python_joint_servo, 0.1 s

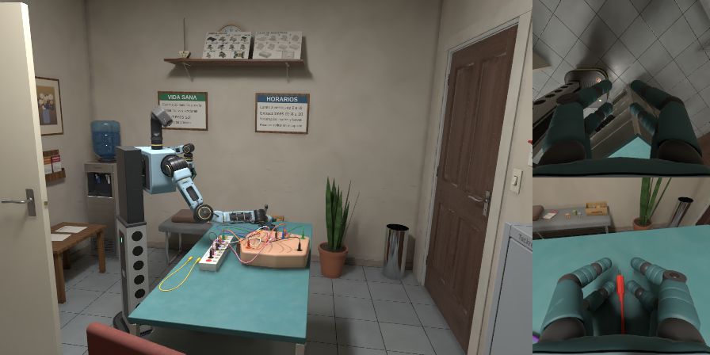R joints 12 28 7 71 83 -56 18, 595 -338 27, 70 54 -47, 61 -79 0, 24, tips 18 -20 131, 19 20 131, -19 15 130, -19 -15 130. L joints 60 78 -52 128 87 -104 -133, 372 319 207, 0 10 -100, 100 -1 0, 24, tips 19 20 131, 19 -20 131, -19 -20 131, -19 21 132. Torso joints 726. Base. Camera -598 -1904 693, 59 79 -19, 80 -59 2
right.servo_j([0.216, 0.488, 0.121, 1.233, 1.446, -0.978, 0.311])
right.gripper.move(0.024)
right.move_thumb(0.018, -0.020, 0.131)
right.move_index(0.019, 0.020, 0.131)
right.move_middle(-0.019, 0.015, 0.130)
right.move_ring(-0.019, -0.015, 0.130)
left.servo_j([1.055, 1.360, -0.911, 2.229, 1.511, -1.824, -2.328])
left.gripper.move(0.024)
left.move_thumb(0.019, 0.020, 0.131)
left.move_index(0.019, -0.020, 0.131)
left.move_middle(-0.019, -0.020, 0.131)
left.move_ring(-0.019, 0.021, 0.132)
torso.move(0.726)
base.move(0.000, 0.000, 0.000)

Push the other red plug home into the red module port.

right.servo_j([0.207, 0.472, 0.143, 1.211, 1.483, -0.976, 0.255])
right.move_index(0.019, 0.021, 0.131)
right.move_middle(-0.019, 0.016, 0.131)
left.servo_j([1.056, 1.355, -0.912, 2.226, 1.509, -1.827, -2.327])
left.move_ring(-0.019, 0.020, 0.132)
